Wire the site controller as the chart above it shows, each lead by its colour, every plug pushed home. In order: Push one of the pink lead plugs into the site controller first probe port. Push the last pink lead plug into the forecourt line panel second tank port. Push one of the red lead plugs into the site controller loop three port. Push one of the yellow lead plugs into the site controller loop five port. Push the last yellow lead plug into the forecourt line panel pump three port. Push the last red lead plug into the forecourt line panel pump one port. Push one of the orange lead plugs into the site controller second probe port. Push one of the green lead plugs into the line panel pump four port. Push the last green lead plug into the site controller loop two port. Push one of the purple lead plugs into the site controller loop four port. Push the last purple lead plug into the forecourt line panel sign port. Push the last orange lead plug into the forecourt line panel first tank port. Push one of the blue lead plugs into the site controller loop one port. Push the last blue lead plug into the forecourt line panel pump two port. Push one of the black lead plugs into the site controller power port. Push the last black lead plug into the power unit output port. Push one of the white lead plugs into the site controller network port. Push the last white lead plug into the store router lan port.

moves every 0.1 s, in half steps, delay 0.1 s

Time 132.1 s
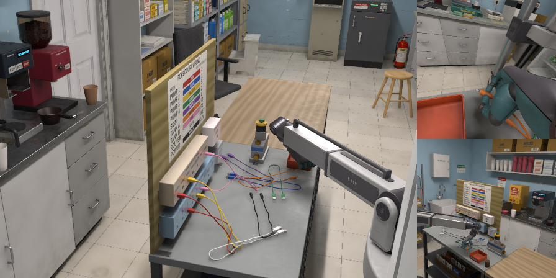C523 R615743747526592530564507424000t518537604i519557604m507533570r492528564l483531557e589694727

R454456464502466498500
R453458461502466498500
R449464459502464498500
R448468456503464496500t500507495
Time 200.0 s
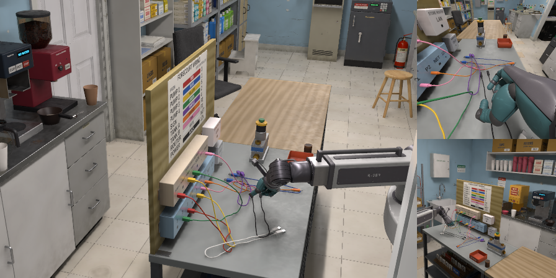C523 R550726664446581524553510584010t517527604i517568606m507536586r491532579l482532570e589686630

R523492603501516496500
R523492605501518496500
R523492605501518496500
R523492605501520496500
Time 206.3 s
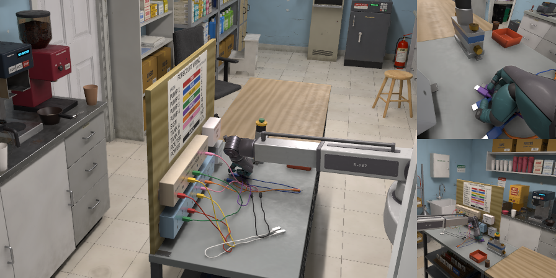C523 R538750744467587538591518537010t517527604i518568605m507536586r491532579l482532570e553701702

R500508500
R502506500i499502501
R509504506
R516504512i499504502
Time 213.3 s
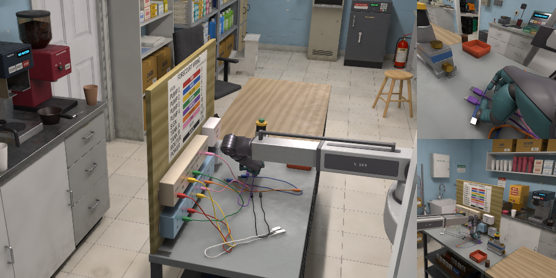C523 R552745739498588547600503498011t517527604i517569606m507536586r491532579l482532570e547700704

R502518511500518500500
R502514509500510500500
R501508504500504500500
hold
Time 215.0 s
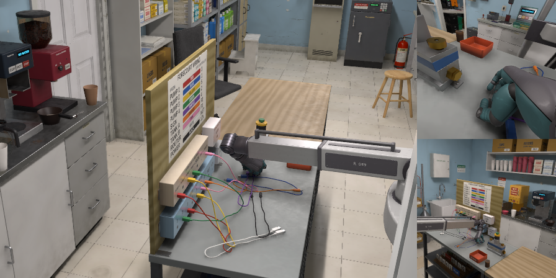C523 R557753755504588547599503487008t517529604i518567605m506536587r491532578l482532570e549707720

R498510500
Rr500499500
R496508491
R496508481
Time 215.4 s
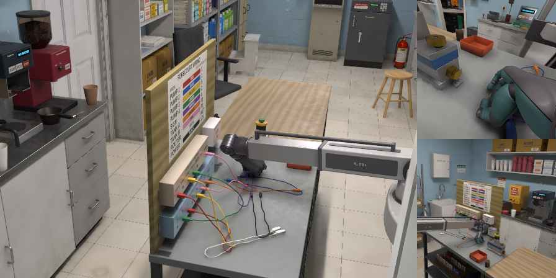C523 R557753754504589546599503487008t517529604i518567605m506536587r491531577l481532570e549707720

R501508476
R504506472502500498500r501500501
R502504472
R498504473
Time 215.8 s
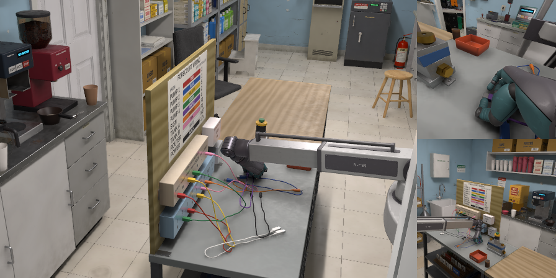C523 R558754748504588547599503487008t519529604i518567605m506536587r492531578l482532570e550708714

R495502483t498500500
R496502491r499500500
Rt498499500
R498504498
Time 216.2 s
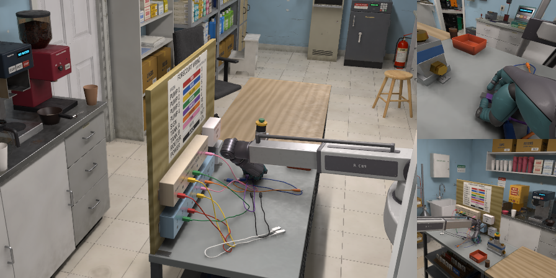C523 R557754746504588547599502487008t518529604i518567605m506536587r491531578l482532570e550708712

hold
R498504500
hold
hold
R498496500t499500501m499500502
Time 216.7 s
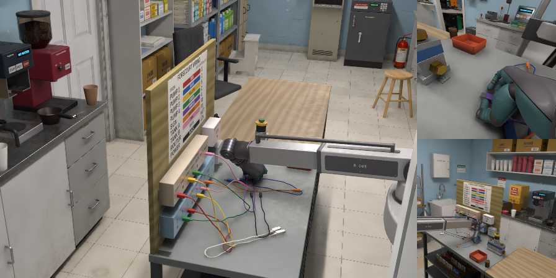C523 R557754746504588547599502487009t517528604i518567605m506536586r491531578l482532570e550708712

R496488497r500501500
R493490484500498500500t500501500
R489498473500496500500m500500499
R492506482
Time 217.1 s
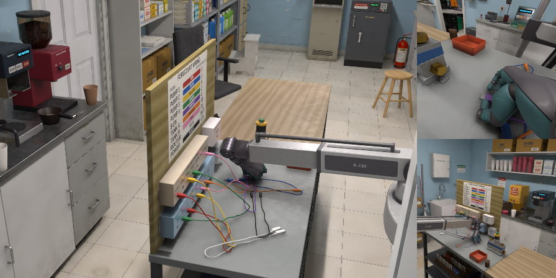C523 R556753743503588547599503488008t517528604i518567605m506536588r491532578l482532571e549706709

R497510495t501500500
R500510500
R500510500
Rt498499501
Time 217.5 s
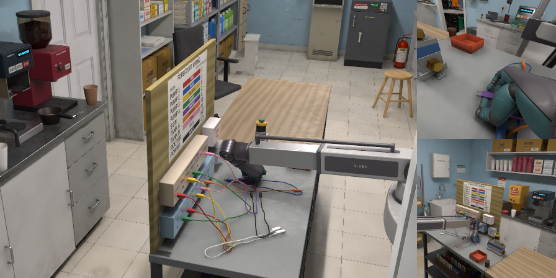C523 R556754741503588547599503488007t520529603i518567605m506536587r491532578l482532571e549707708

R498508502t497499501
Rt496498501
R500508502
Rt495498502
Rt495498502
Rt494496503i499501500
R498500500i500501500
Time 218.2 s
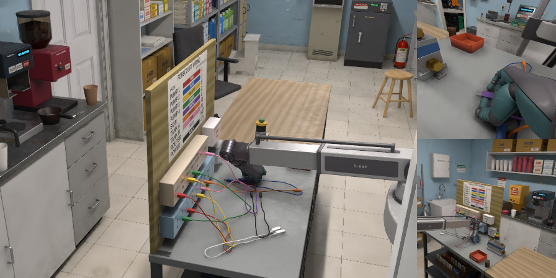C523 R556754741503588547599503488008t519529603i518567605m506536587r491532578l482532571e549707708

R498492500t494496503i500501500
R498486502t495497502
R498482502498498500500t497498501
R492486500492494507500t502500499
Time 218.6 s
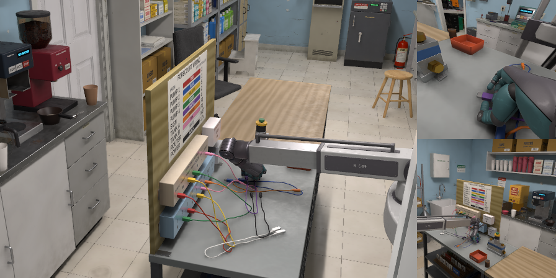C523 R555751741503589546599503489012t513525606i518568605m506536587r491532578l482532571e549704708

R485492501485490513500t504502498
R484496501480488516500
R484498499480488516500
R482496498480488516500
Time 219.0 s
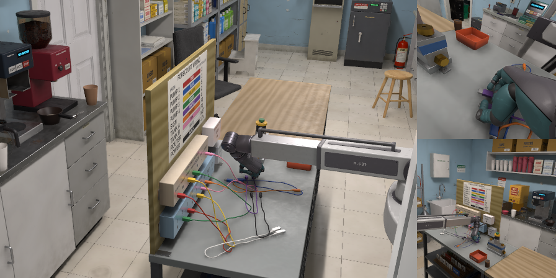C523 R552750741489593534599513496010t517527604i518568605m506536587r491532578l482532571e552699710

R482496500480488516500
R484498501480488516500
R484500501482488517500
R490506500488492510500
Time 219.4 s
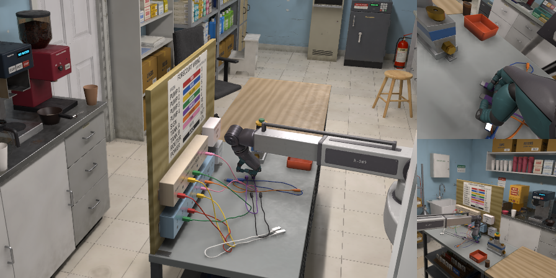C523 R547749740475595519597525502010t517527604i518568605m506536587r491532578l482532571e555694715

R496514499
R500516500
R500514500
R500512502
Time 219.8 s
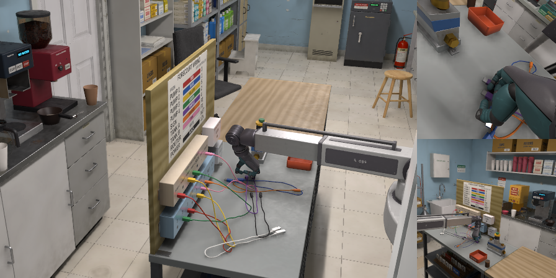C523 R547752740474595516596526503009t517527604i518566604m506536586r491532578l482532571e555696715

R502510502i499503502
R510508500i499504502
R518508500i498505503
R522506501i498507503
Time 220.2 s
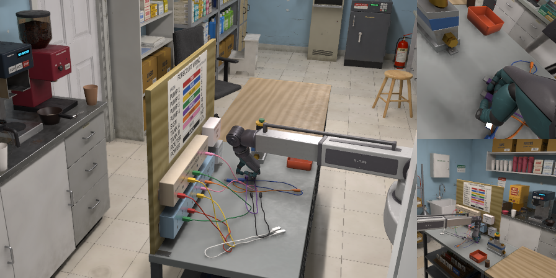C523 R549752739474595516597526503008t517527604i518564603m506536586r491532578l482532571e557697715

R522506501i498508504
R524506501i498509504
R524506501i498510504
Ri498510504
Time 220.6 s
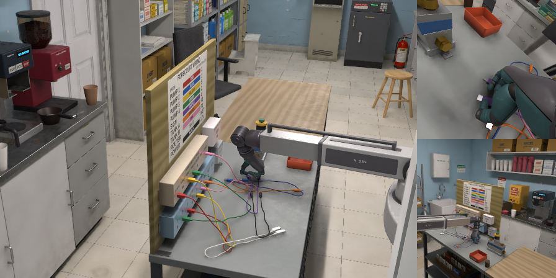C523 R553752739474595516597526503009t517527604i518565604m506536586r491532578l482532570e561696715

R505504503i498510504
R502496502i498509504
R502488500502500500500
R506488493512502492500i499504501
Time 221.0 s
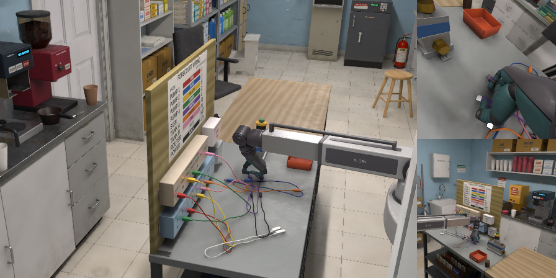C523 R554751739474595517597526503013t517527604i516575608m506536587r491532578l482532571e562695714

R510490484524504485500i501496498
R512494480528504481500i501493497
R512498480526504481500
R512498482527504479500
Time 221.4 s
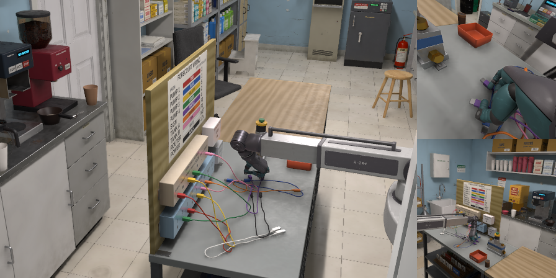C523 R557749736487593535599512504011t517527604i517570606m506536586r491532578l482532570e559699704

R512498484526504481500
R506500489517504489500
R500500498505502495500
hold
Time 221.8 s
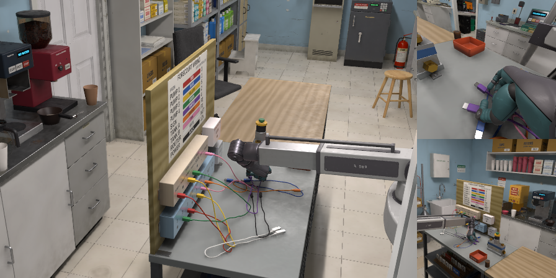C523 R559749734497588547600502503011t517527604i517569605m506536586r491532578l482532570e556703697

hold
hold
R520506512500516500500t500501500i500497499
R536512524500528500500t500502500
